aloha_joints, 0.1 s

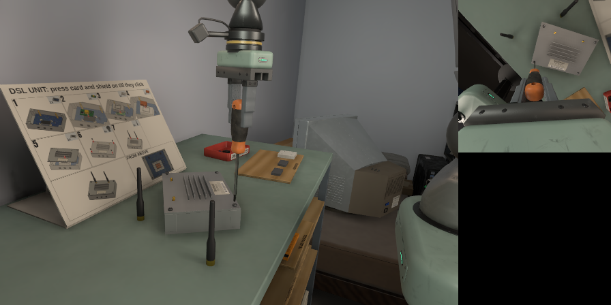R joints 12 10 32 112 -6 60 -35, 446 123 225, 0 0 -100, 84 -54 0, 31. Torso joints 476. Base. Camera 228 651 322, 39 -88 -28, -91 -42 4
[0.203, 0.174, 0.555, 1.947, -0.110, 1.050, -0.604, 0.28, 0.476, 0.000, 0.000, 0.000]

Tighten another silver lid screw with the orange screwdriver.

[0.252, 0.180, 0.609, 1.947, -0.124, 1.049, -1.107, 0.20, 0.476, 0.000, 0.000, 0.000]
